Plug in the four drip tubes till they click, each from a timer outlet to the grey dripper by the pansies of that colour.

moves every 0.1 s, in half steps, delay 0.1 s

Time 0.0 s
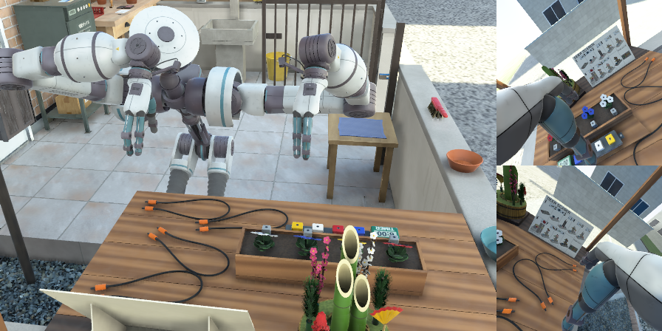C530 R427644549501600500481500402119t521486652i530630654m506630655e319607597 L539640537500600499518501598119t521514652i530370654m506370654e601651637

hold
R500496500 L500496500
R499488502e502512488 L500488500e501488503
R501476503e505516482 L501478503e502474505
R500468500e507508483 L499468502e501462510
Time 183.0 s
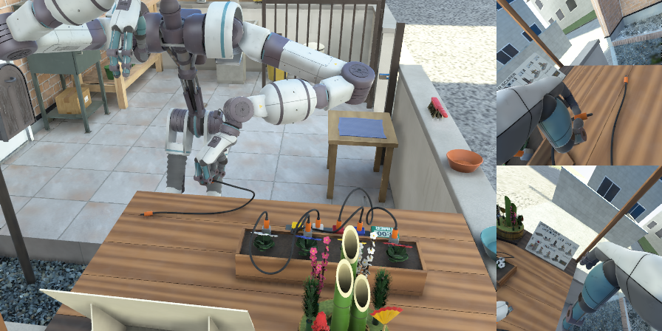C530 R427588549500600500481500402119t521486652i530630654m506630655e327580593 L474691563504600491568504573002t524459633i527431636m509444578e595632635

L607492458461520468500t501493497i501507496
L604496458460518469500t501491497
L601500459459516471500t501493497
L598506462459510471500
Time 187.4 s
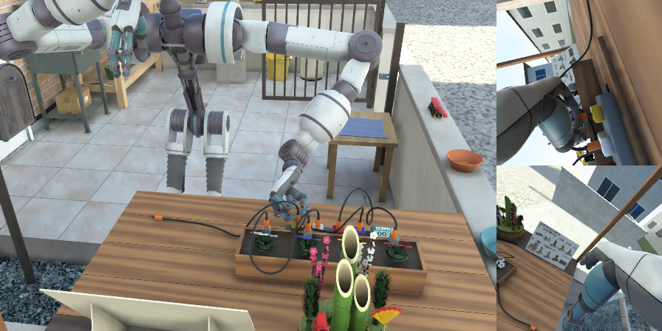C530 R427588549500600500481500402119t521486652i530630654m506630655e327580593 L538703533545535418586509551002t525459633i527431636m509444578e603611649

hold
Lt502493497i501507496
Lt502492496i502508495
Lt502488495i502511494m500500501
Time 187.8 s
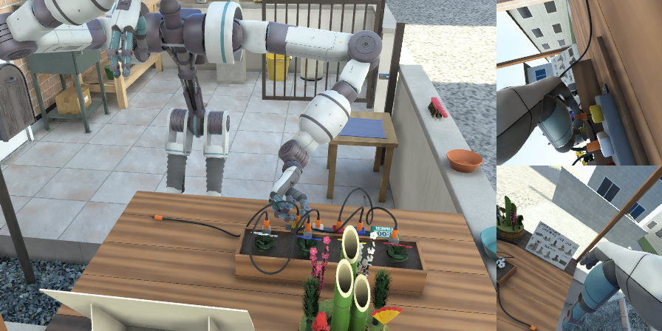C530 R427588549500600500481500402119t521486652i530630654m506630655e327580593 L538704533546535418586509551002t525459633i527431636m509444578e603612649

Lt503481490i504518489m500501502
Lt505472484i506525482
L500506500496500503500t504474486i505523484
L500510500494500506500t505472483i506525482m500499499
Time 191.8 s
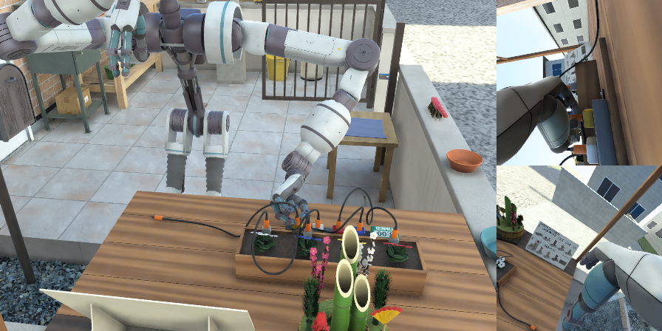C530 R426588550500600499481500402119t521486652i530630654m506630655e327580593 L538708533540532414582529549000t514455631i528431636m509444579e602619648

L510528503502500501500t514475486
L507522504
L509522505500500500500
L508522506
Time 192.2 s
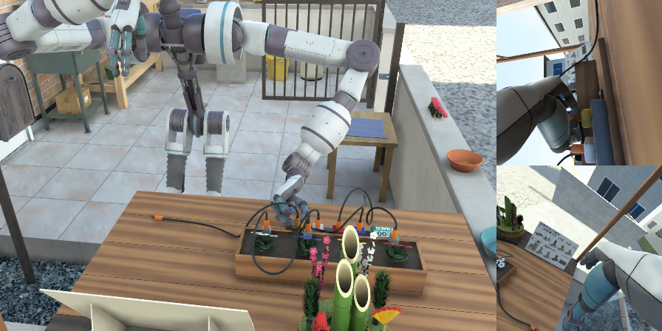C530 R426588550500600500481500402119t521486652i530630654m506630655e327580593 L538709533539533414582530549000t514455631i528431636m509444579e602619648

L509522505500500500500
L507524504
L508524502
hold
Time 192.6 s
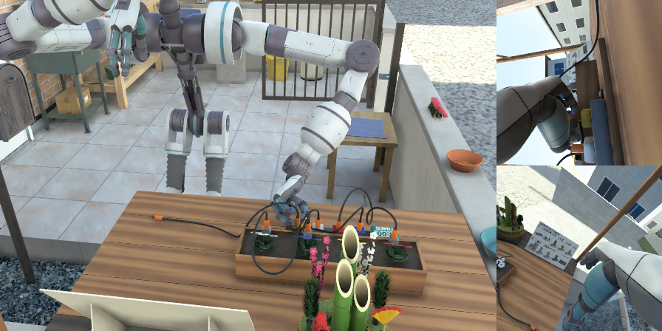C530 R426588550500600500481500402119t521486652i530630654m506630655e327580593 L539709533539532414581532549000t514455631i528431636m509444579e602619648

L508524502
hold
hold
L506518501506500492500t513478488i505525483m500500499
L506514501510500485500t512482490i504522485
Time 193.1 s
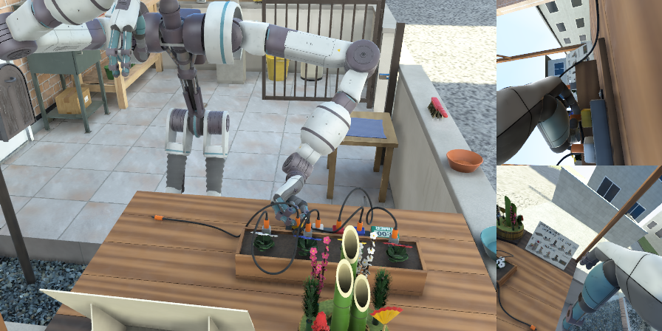C530 R426588550500600500481500402119t521486652i530630654m506630655e327580593 L539709533539532414582531549000t514455631i528431636m509444579e602619648

L504508500512500482500t512485493i504518489
L504504500512500482500t511488495i503515491
L503498499512500482500t509489495i503514492
L503496499509500482500t508490495i503513492
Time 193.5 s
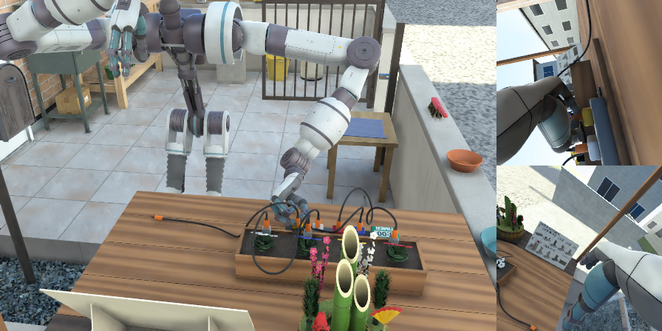C530 R426588549500600500481500402119t521486652i530630654m506630655e328580593 L538709533543534417585517551000t518457632i527431636m509444578e602616648

L503496499507502488500t506490495i502512493
hold
Lt503491496i501511494
hold
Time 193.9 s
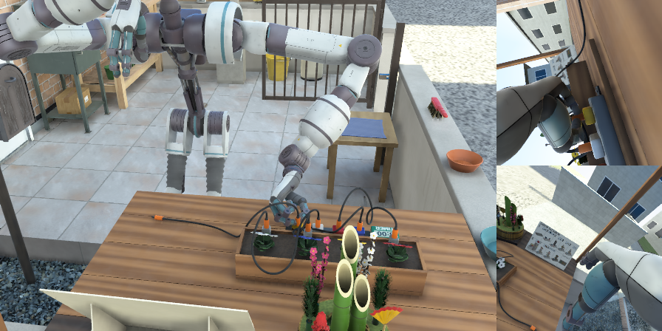C530 R427588549500600500481500402119t521486652i530630654m506630655e328580593 L538708533545534418586509551000t521458632i527431636m509444578e602615648

Lt502493497i502508495
L504498500500498500500t501498499i501503499
Lt500501500i499500500
L502498501i499500500
Lt500501500i499500500
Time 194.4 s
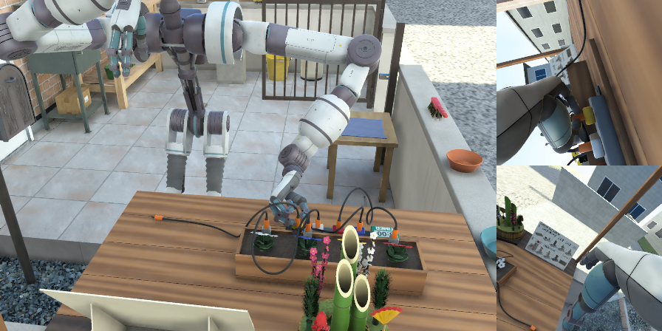C530 R427588549500600500481500402119t521486652i530630654m506630655e328580593 L538708533546534418585509551002t521459633i527429636m509444578e602615648

Lt500501500i500499500
Lt500503500i500497499
Lt501506500i499492498m500501504
Lt502509500i498487498m500502509
Lt502509501i498489500m500501510
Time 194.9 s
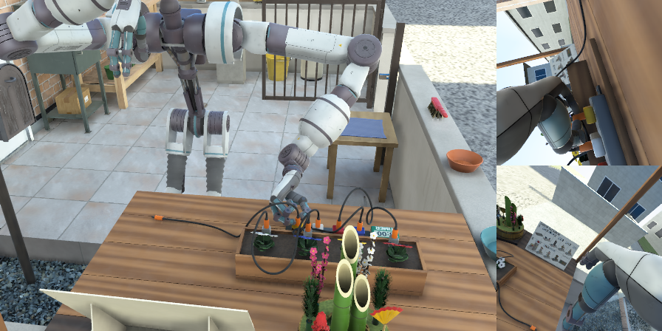C530 R427588549500600500481500402119t521486652i530630654m506630655e328580593 L539708533546534418585509551007t521462632i527425635m509444579e602614649

L492500511504498502500t502505501m500500509
L478500529507496504500t502501500i500499500
L456500549513492509500t501498500m500500503
L429498564523486517500m500500502
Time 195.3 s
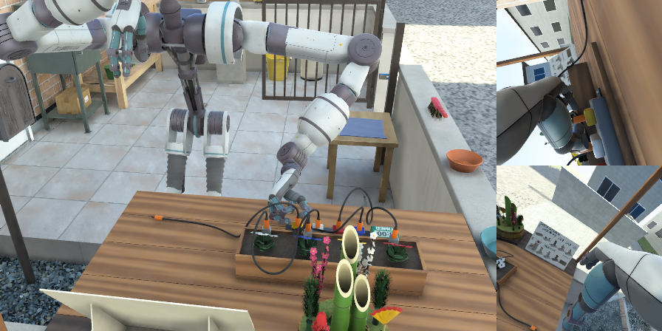C530 R427588549500600500481500402119t521486652i530630654m506630655e327580593 L537708536546537420585508553020t524470633i525414635m509446591e602614649

L409496567528482520500
L398496559532482522500
L393498547531480526500e485560474
L390498536532478529500e477574463
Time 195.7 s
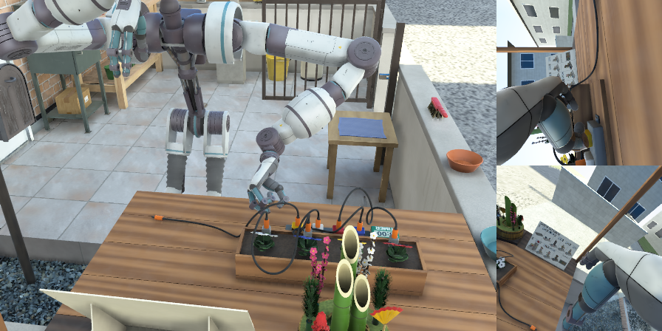C530 R427588549500600500481500402119t521486652i530630654m506630655e328580593 L519708551549558434577508564018t524468633i525415635m509446593e602618647

L386498530531478530500e467588455
L388502526531478530500e460594451
L388502522530478532500
L387502516528478533500
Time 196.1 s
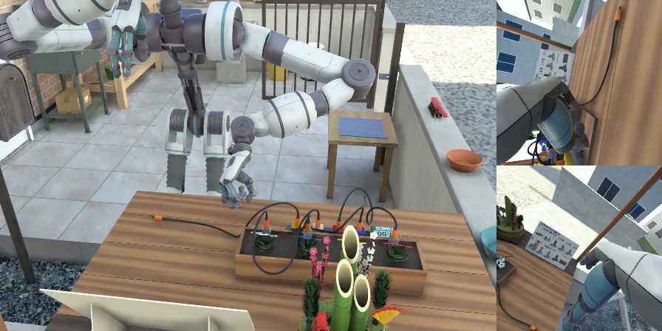C530 R427588549500600500481500402119t521486652i530630654m506630655e327580593 L495709559542581458563507577018t524468633i525415635m509446593e595636638

L386504514526478537500
L389506513524478536500e438584455
L390508511523478537500e435578460
L388512510522478539500e434580471
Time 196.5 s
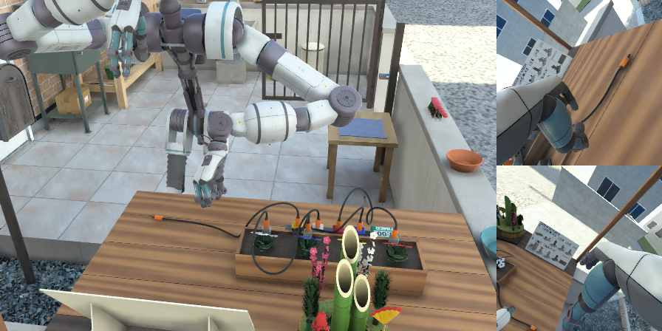C530 R427588549500600500481500402119t521486652i530630654m506630655e327580593 L470710564524595482548505588018t524468633i525415635m509446593e582656628

L391516509519478540500e434580483
L392518507517478541500e435578494
L398526509515478540500e439574508
L408530507511480538500e447568519
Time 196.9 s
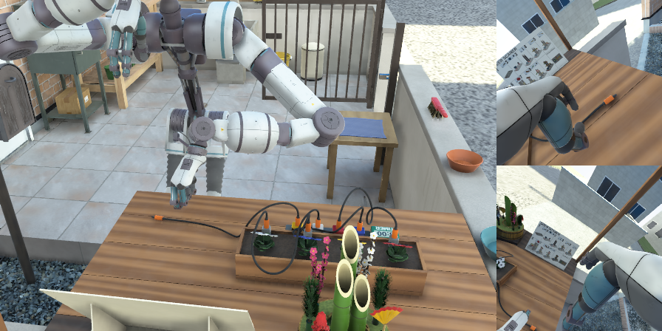C530 R427588549500600500481500402119t521486652i530630654m506630655e327580593 L445714567496600499532502595018t524468633i525415635m509446593e567674624

L428532507510484533500e461556527
L451530507506488523500e476540528
L472522505500492516500e488524523
L489512503500496509500
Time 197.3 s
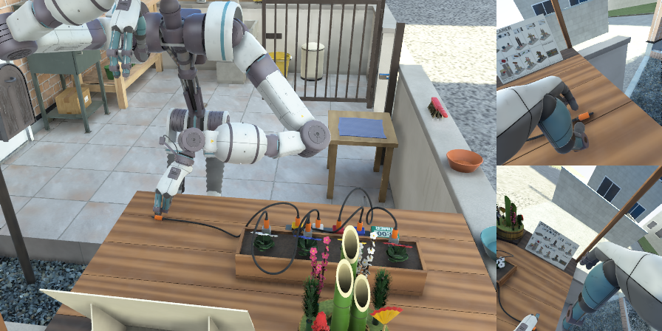C530 R427588549500600500481500402119t521486652i530630654m506630655e327580593 L428720569473596506520500598018t524468633i525415635m509446593e557686628

hold
hold
L500502500
hold
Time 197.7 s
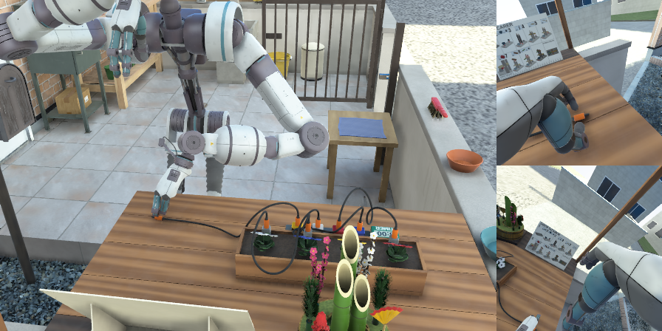C530 R427588549500600500481500402119t521486652i530630654m506630655e327580593 L426721569469595505518500598018t524468633i525415635m509446593e557687630

hold
L501502498
L500504496
L501506494
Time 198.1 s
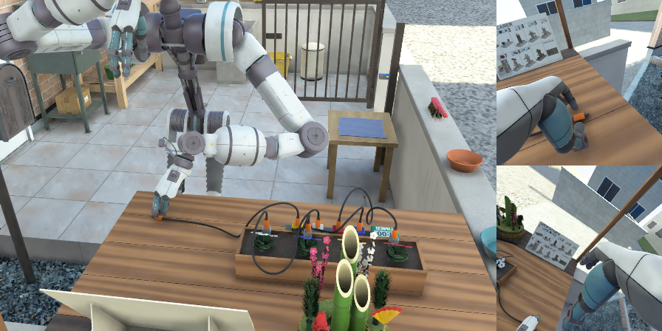C530 R427588549500600500481500402119t521486652i530630654m506630655e327580593 L426722569469595505518500598018t524468633i525415635m509446593e557687630

L502506492
L502508492
L500508491
L499508493
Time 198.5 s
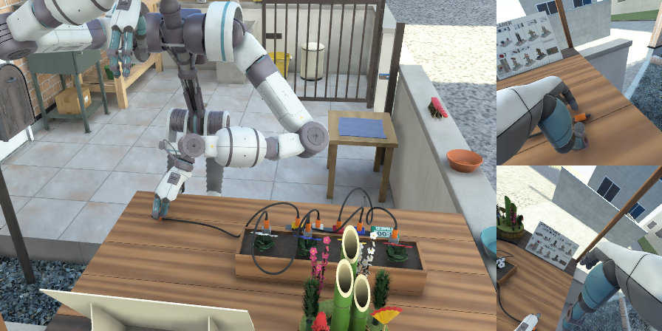C530 R427588549500600500481500402119t521486652i530630654m506630655e327580593 L426723568469595505518500598018t524468633i525415635m509446593e557687630

L501506494498498499500
L501506494
L501508494
L501508494
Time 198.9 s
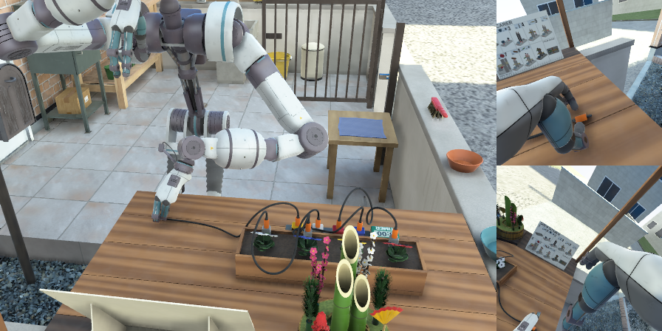C530 R427588549500600500481500402119t521486652i530630654m506630655e327580593 L426725566470595504517501599018t524468633i525415635m509446593e556688630

L500510496
L499510497
L500510500
L500510500
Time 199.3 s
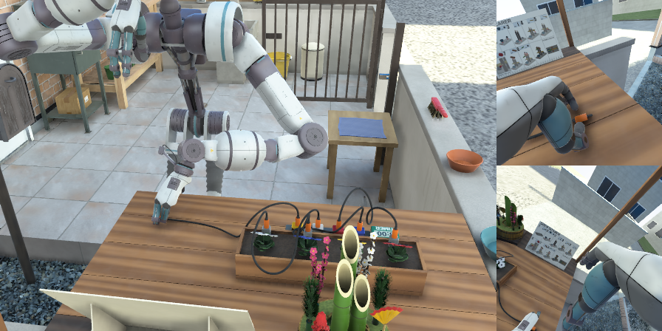C530 R427588549500600500481500402119t521486652i530630654m506630655e327580593 L426727565470595504517501599018t524468633i525415635m509446593e556688630

L500512500
L500512500
L500510500
L500510500
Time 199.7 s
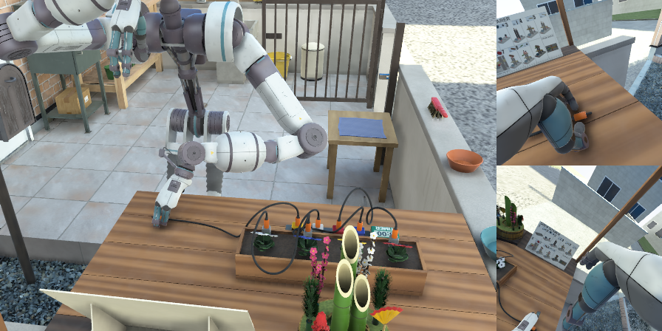C530 R427588549500600500481500402119t521486652i530630654m506630655e327580593 L426729565470595504517501599018t524468633i525415635m509446593e556689631

L500500500
hold
hold
hold
